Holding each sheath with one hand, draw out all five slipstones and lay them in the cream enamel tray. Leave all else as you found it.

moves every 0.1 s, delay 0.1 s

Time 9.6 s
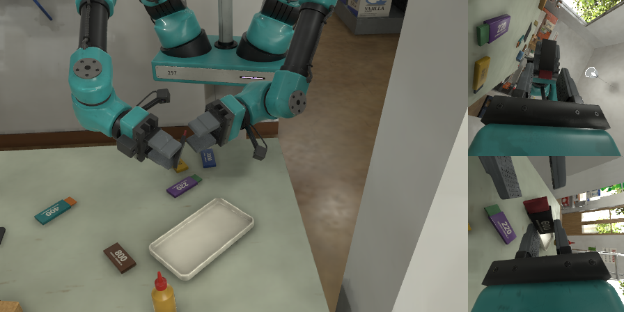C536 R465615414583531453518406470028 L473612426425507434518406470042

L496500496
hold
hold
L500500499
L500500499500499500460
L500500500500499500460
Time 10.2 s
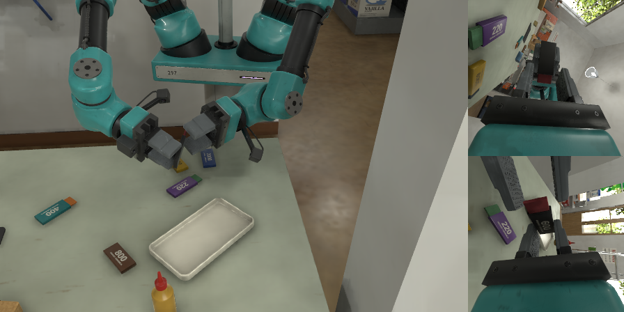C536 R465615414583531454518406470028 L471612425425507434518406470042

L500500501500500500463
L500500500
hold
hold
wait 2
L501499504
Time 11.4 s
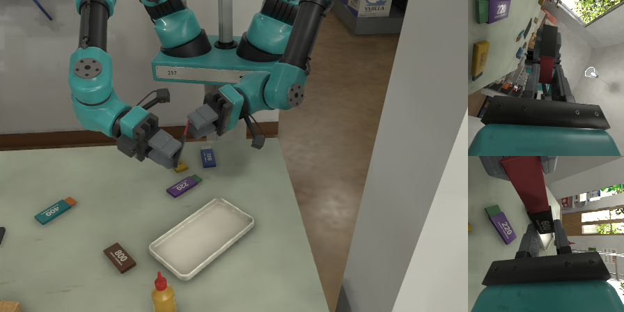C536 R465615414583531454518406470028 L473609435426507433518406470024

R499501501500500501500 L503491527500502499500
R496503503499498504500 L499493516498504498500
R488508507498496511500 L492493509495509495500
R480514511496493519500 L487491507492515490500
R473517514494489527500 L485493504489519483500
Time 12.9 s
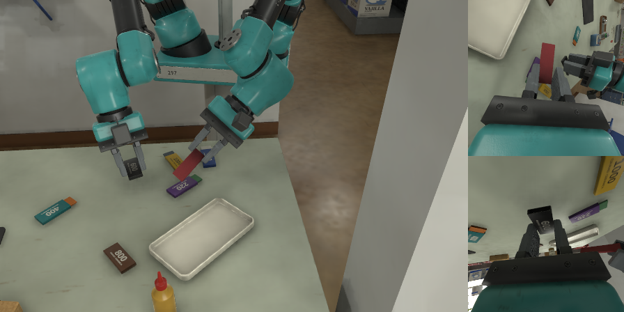C536 R442628419521592468591493540028 L477616412435564459424448538024

R502516495498497504500 L510515437477501475500
R501518496499499501500 L505514446480502479500
R500515498 L502511459484501484500
R500509499 L501508474489500489500
R500504500 L499506487494500494500
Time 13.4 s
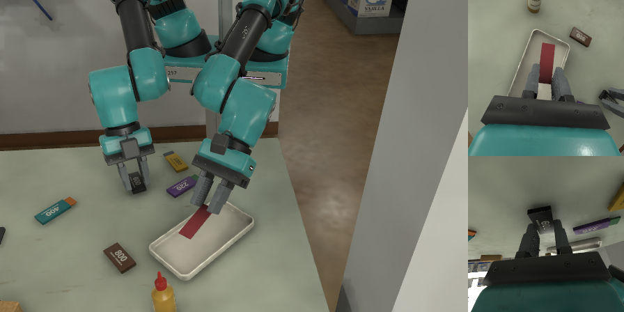C536 R443635417517593466590500544028 L481622384460567437414495551024

R500501500
hold
hold
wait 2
R500500500500500500514 L500503496
L499507492
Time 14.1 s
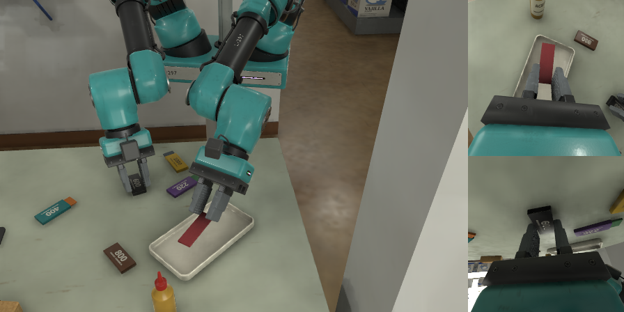C536 R443636417517593466590500544028 L481623382462566435414500551024

L498512490500501500500
R500499500 L497514490
R500496501 L498515493
R500490501 L499513497
R500482502 L500511499
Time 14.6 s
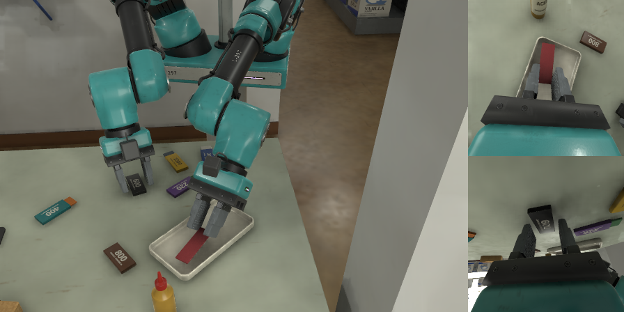C536 R443635417517593466590500544042 L480629378461566436414500552024

R500476503 L499509500
R500479503
R500487502 L500501500500500500510
R500494501 L501500500500500500505
hold
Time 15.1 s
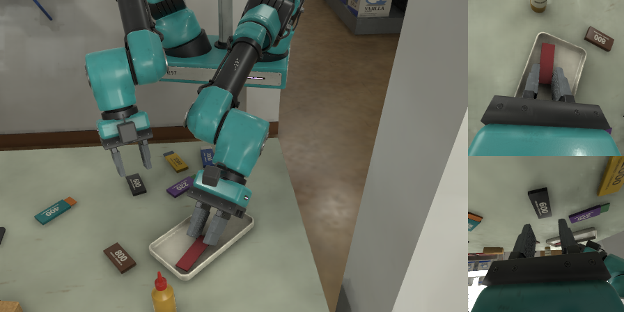C536 R443626418517593466590500544042 L480633377461566436414500552026

hold
hold
hold
R498501498500502501500 L500495501
R494501496501506501500 L501489501
R486502493501512501500 L501480502
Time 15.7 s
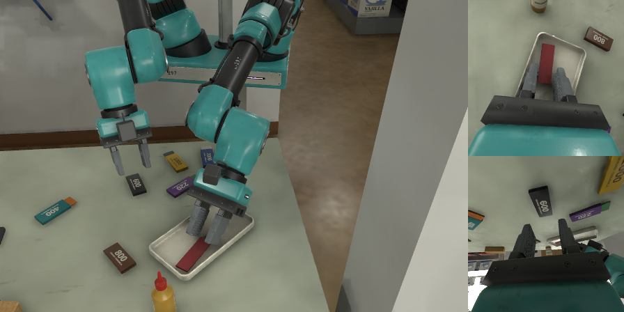C536 R442626418515593466591500542042 L480631378461566436414500552029

R477503489501519502500 L501477503
R470503485500525502500 L501480502
R467503483499529502500 L501491501
R465503483497532503500 L500495501
R465501483495532503500
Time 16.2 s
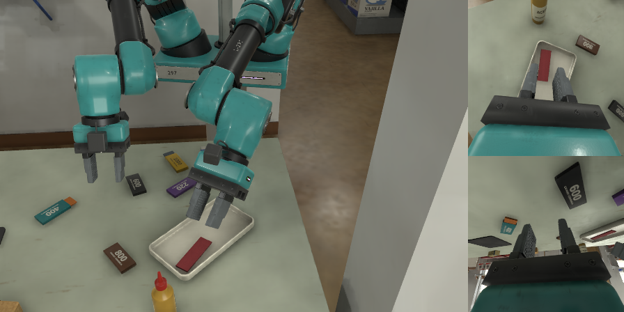C536 R428627411497593463600503500042 L481623379461566436414500552029

R465500484493531502500
R466498486492531502500
R471498488491527502500
R476497490491522502500
R484498493494515501500
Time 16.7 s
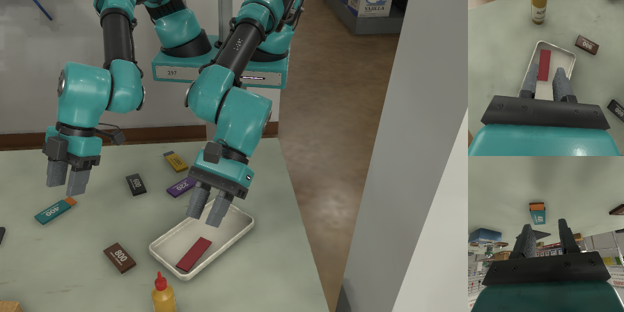C536 R411626403473587459585502448042 L481623379461566436414500552029

R492499496496509501500
hold
hold
hold
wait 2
R499502499
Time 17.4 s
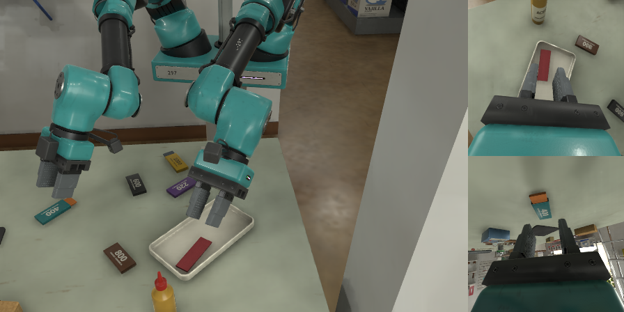C536 R407626402467585458578500438042 L481623379461566436414500552029

R498505498
R496510497
R496515497
R495517496
R494516495500501500500
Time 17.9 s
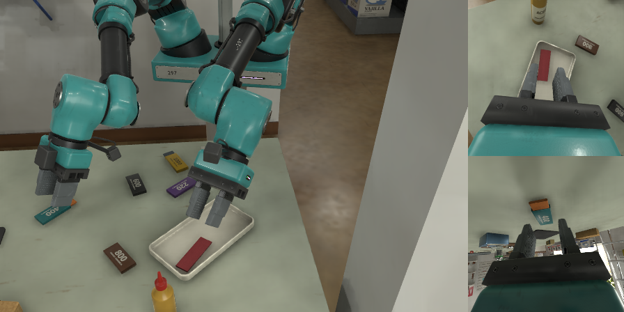C536 R406631401467585458579500438042 L481623379461566436414500552029

R496512497
R498507498
hold
hold
hold
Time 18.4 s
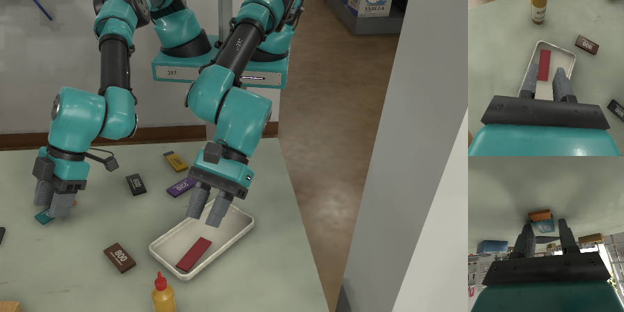C536 R404635399466585459578501437042 L481623379461566436414500552029

R500500500500500500460
R500500500500500500460
R500500500500500500460
hold
hold
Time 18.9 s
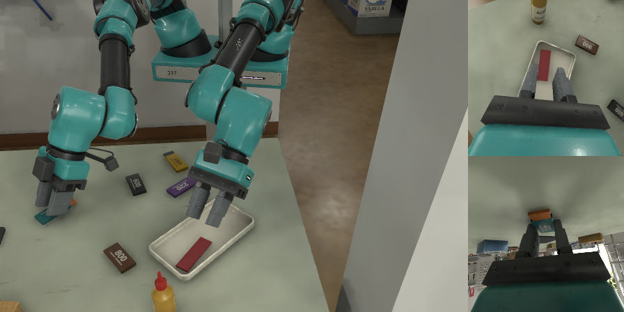C536 R404635399466585459578501437028 L481623379461566436414500552029

hold
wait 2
R500495502 L501500502501500502513
R501488503 L502499506503499505500
R502480505500500498500 L503496514507496510500
R505479508501499496500 L503494521512494516500
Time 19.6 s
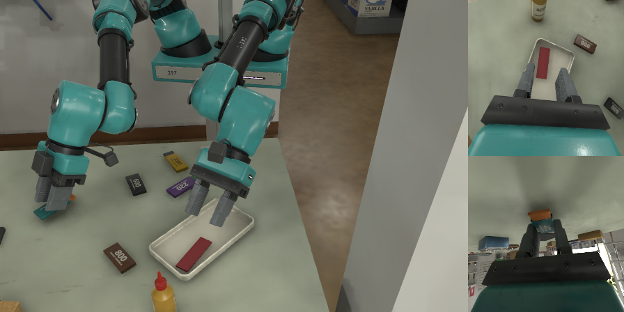C536 R405632400467585459578500438028 L481623381458566437414494550042

R512483510502498491500 L503493529515493521500
R523492513503497484500 L502494534517492524500
R536497516503496477500 L501493537518491525500
R546497519503495471500 L500493538519490526500
R554497519502495468500 L499492537519490527500
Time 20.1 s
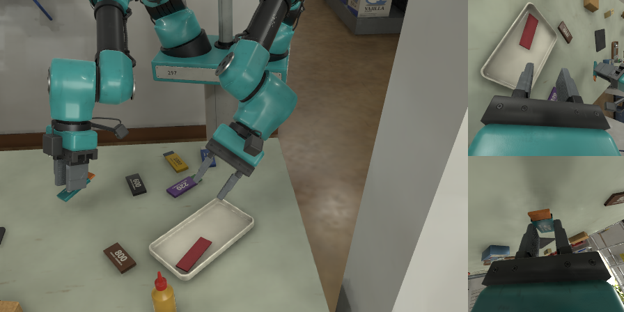C536 R417626407494592461579480441028 L482619398441561448420447528042

R557496518500495468500 L499493535519489526500
R560495516499496468500 L499493533519488526500
R559494514498498468500 L499493531519488526500
R559493511497500468500 L501494528519487525500
R556491508496502469500 L502494525518487525500
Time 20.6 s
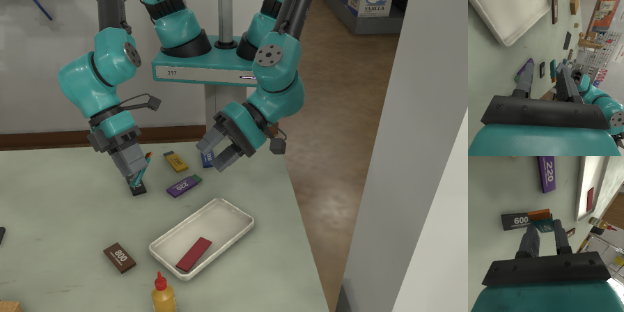C536 R448624415547579460558438447028 L482615415425546452453412489042

R551491504496504471500 L504496521517485524500
R546493500496506473500 L507498518517485523500
R535495498496506477500 L508499513515486521500
R525497496497506482500 L508501509513488517500
R514499497499505489500 L506501505509491511500
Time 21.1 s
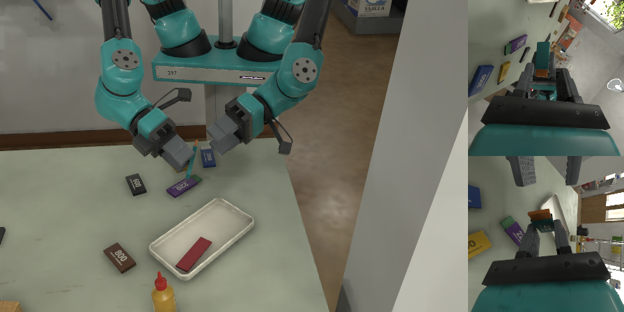C536 R471620416573546449518416449028 L485614425424530442499411455042

R507500498500502495500 L504500503505495506500
R502499499500501498500 L501501501502498503500
hold
hold
hold
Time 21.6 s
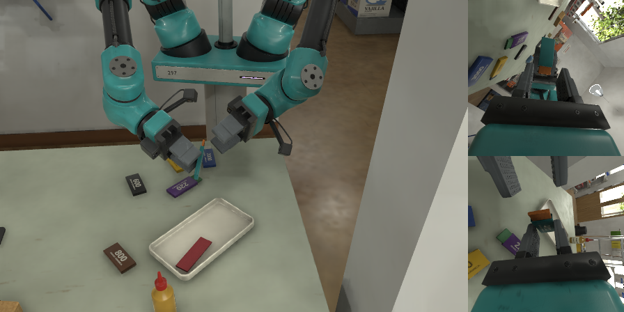C536 R474620415574540447510414449028 L486614426426528439509414449042

hold
L499500499
L497501498
L494503495
L491504492
L490504492
L492503494501500500500
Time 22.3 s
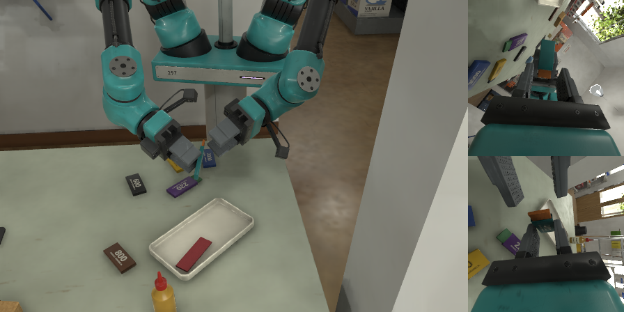C536 R474620415574540447510414449028 L484615424426528439509414449042

L495501496
hold
hold
L500500500500500500460
L500500500500500500460
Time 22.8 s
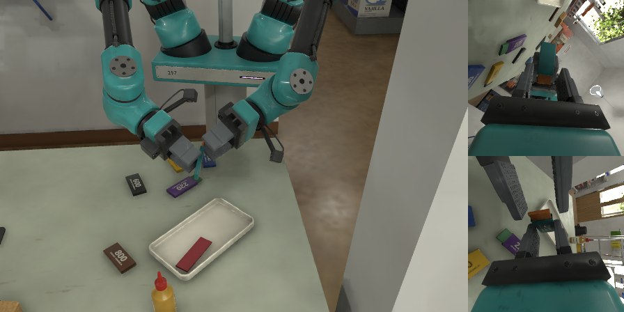C536 R474620415574540447510414449028 L481616422426528440509415448042

L500500500500500500462
hold
hold
hold
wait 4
L501498504
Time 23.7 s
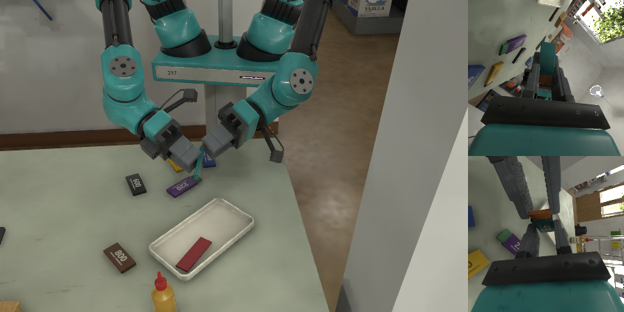C536 R474620415574540447510414449028 L481616422426528440509415448024

L502495509
L504488519
L506483529
L507480534
L507481533
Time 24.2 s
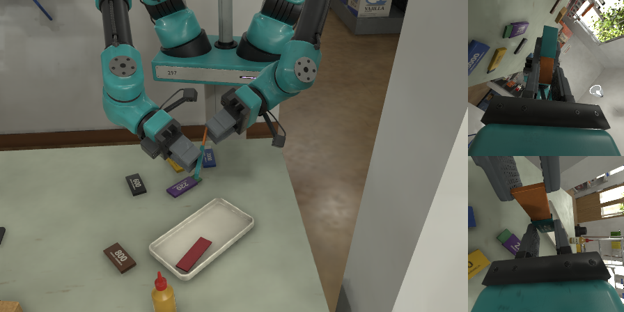C536 R474620416575540447510414449028 L483611431426529439509415448024

R499501500500499501500 L504486523499502500500
R496501501500498503500 L500492513498503498500
R489501502500497507500 L496498503496506495500
R481501504501495512500 L493499497492510491500
R470504503503493519500 L491502491489513486500
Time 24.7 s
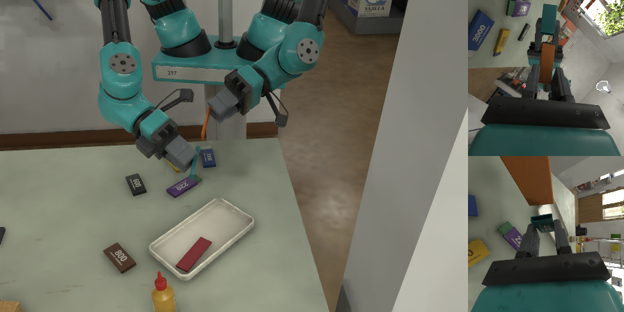C536 R471620416573546449518415450028 L483606440423530443501412452024

R460506501504493525500 L490504487486515483500
R452507497504494528500 L491506484485516481500
R448508494504496529500 L494508481484516479500
R444508491504499531500 L495509476483515478500
R442507488503502532500 L497511473484514478500
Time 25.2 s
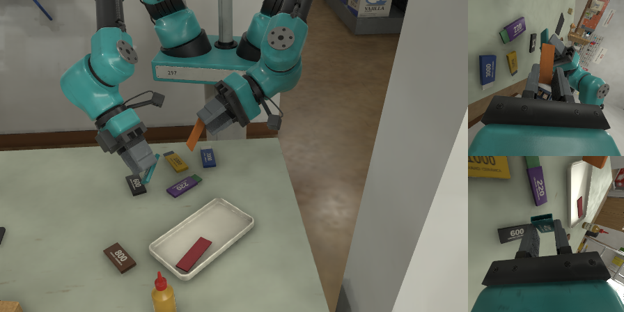C536 R447624415548578461558438448028 L479609431421543456460410483024

R441505485502503533500 L498511470484513478500
R442505483501504532500 L499511468483512478500
R444504481499506532500 L499512465482512477500
R448502480497506532500 L499513463483511477500
R460503482496505527500 L499512462483510477500
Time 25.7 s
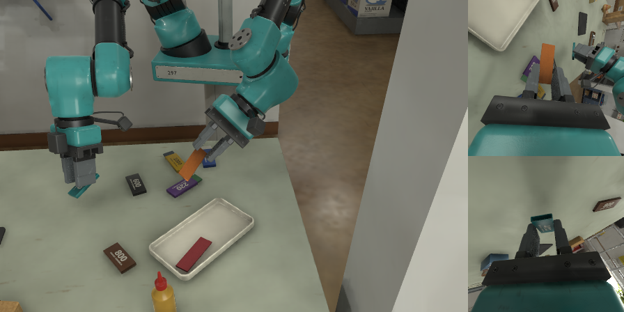C536 R416626407494592462579481441028 L479615414432561458428435522024

R471505485496504521500 L498512461482510477500
R482510488497503514500 L497512460482510477500
R491516492499501507500 L496513461483509477500
R496519494 L494511466484508479500
R499517495 L494510473487506483500
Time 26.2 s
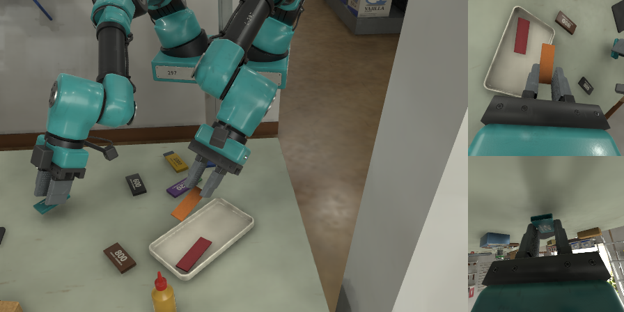C536 R404630401467585459578500438028 L477621393452571448416481551024

R500513497 L495507482491504489500
R500506499 L497504491494502494500
L499502496497501497500
hold
hold
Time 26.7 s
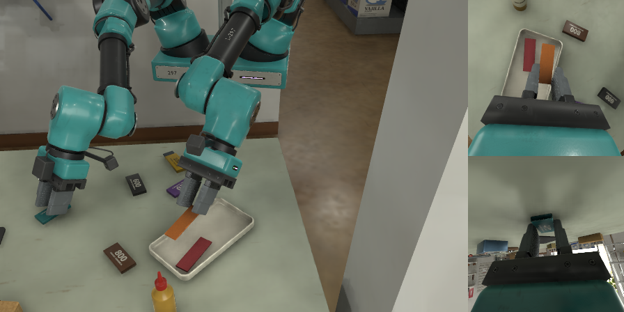C536 R404635399467585459578500438028 L475623386460571442418500557024

hold
hold
R500500500500500500514 L499503496
L498506491499500501500
L497511489
R500499500 L497513491499500501500
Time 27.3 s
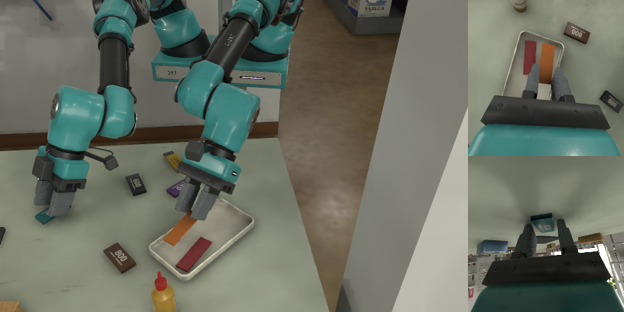C536 R404635399467585459578500438042 L475625384460570442418500557024

R500496500 L497515494
R501491502 L499513498
R501482505 L500509500
R500476506 L500505500499500500510
R500479505 L500503500500500500505
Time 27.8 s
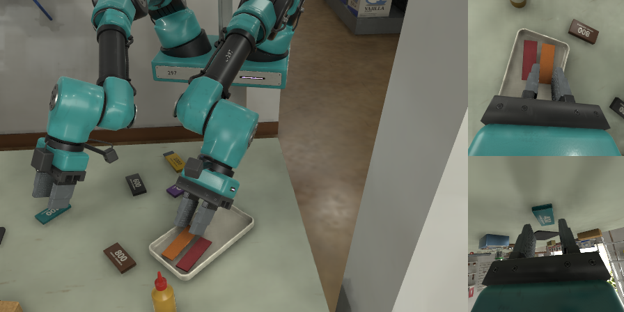C536 R404629401467585459578500438042 L474631382459570441418500557024

R500488503
R500494502 L500500500500500500500
L500500500
hold
hold
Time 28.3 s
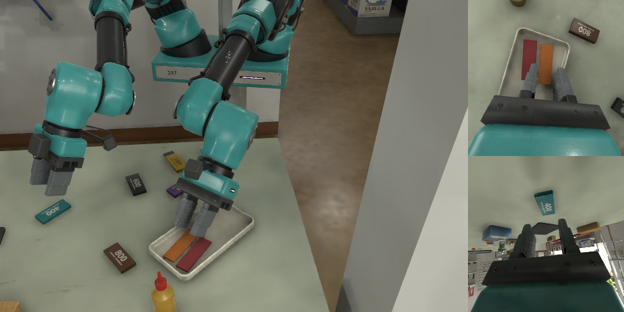C536 R404624402467585459578500438042 L474632382459570441418500557029

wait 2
L501496500
L501490501
R501500500 L502482503
R504500500500501500500 L503478504
R514500501500501499500 L507480504502499502500
R526501503501501498500 L511486504504498504513
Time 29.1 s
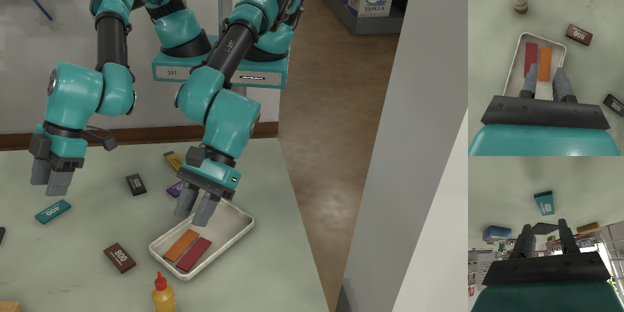C536 R405624402467585459578500437042 L475625383459569441418500557029

R542501507502502497500 L517487505505497507500
R554502510503503497500 L521486508506496509500
R562502513504503496500 L525483509507496510500
R564503516504503496500 L524482511508496511500
R565502519504504497500 L523480511507497511500
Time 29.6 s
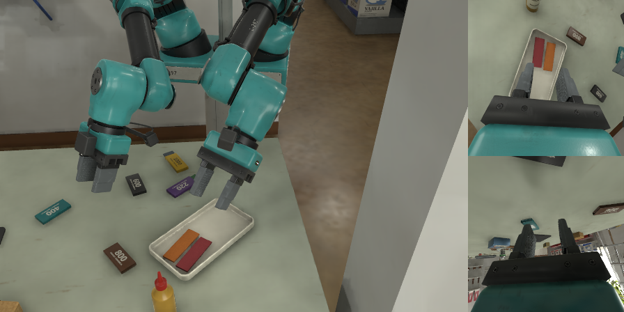C536 R429625406470588464575498434042 L484617387453569445416484551042

R563502520504504497500 L522480511506497511500
R557502520504503498500 L519481511506497511500
R547501519504502498500 L515484509505498509500
R533501514503502499500 L510489506503499506500
R519500509 L505493503
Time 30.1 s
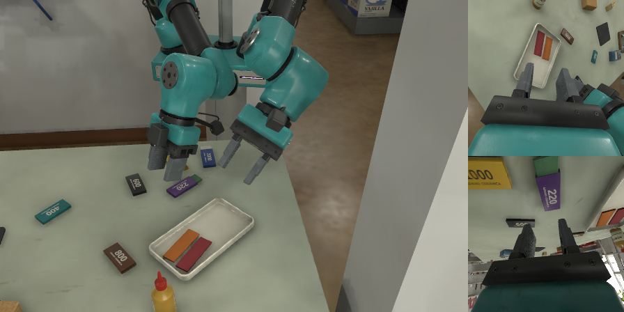C536 R460626416473592471571499430042 L495607392443565450418462543042

R508501504 L502498502501500501500
R502500501
hold
hold
hold
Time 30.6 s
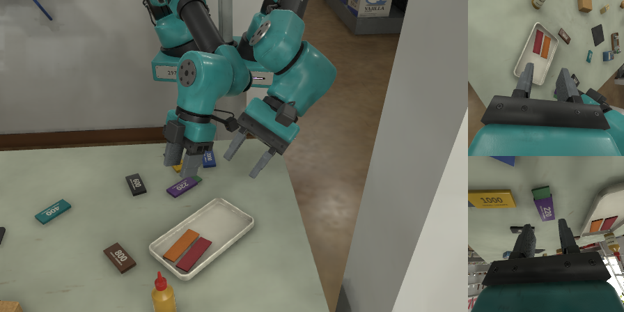C536 R466626419472592473571500429042 L496605393441564450419459542042

R499502499
R499504498
R498510497
R497515495
R496518494501499500500
R497516495
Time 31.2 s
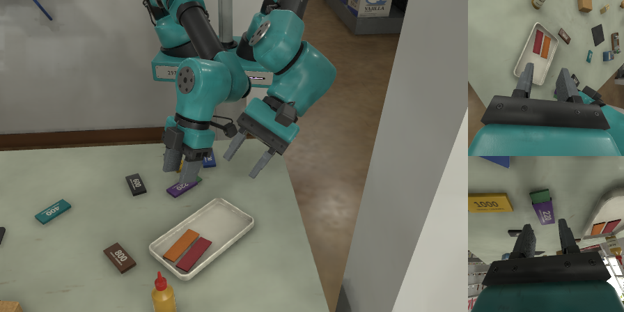C536 R465630417473592473571500429042 L496605393441564450419459542042

R498512496
R499507497
hold
hold
R500500500499500500460
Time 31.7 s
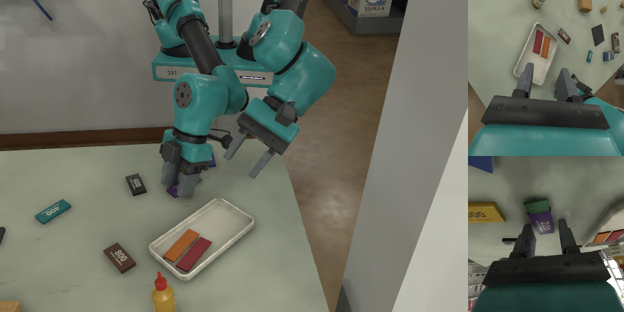C536 R464636415473592473571501430042 L496605393441564450419459542042

R500500500499500500460
R500500500500500500460
hold
hold
hold
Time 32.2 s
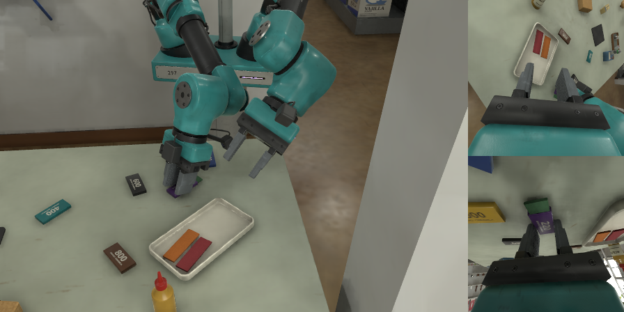C536 R464636415473592473571500430028 L496605393441564450419459542042

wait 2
R500495502
R499488503
R497480505501500498500
R493478506502500496500 L499501502501499502500
R486484505503501490500 L495502507503498505500
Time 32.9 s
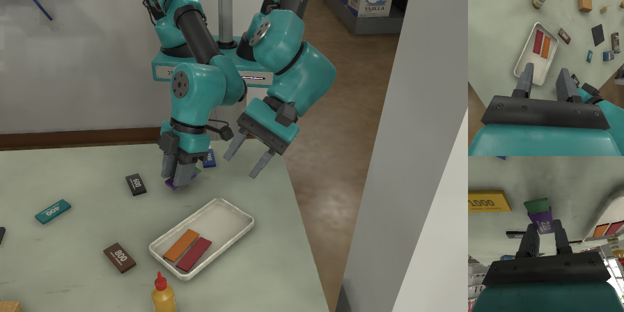C536 R463630417475593473571499430028 L496605393441564450419459542042

R479493505506502483500 L492504512506496509500
R477498505507501475500 L488506519510494515500
R481498506506499469500 L486508525513491520500
R489497506502498465500 L485506529514489522500
R499496505499497464500 L485505531516488522500
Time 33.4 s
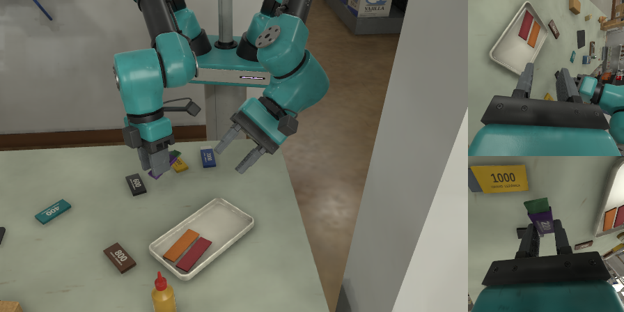C536 R453627420515597482566477429028 L491608403431555453430433524042

R508493503497497464500 L487503531517486522500
R515491501494498465500 L489502530517485521500
R522490500492499465500 L492501529517485520500
R526490498490500466500 L494501529518485520500
R528490497489502468500 L496501528519484519500
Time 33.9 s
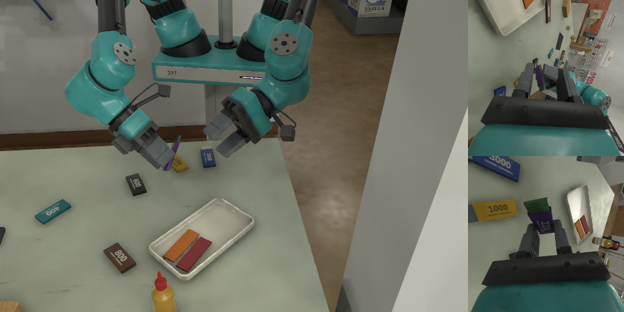C536 R460623421571566475540434436028 L485610419426542448460410484042

R528491496489505470500 L498500527518484518500
R524494496492506476500 L500501524516485515500
R518497497494506482500 L502501520514487512500
R511499498496504489500 L501501513510492508500
R506501499498502494500 L500501507506496504500
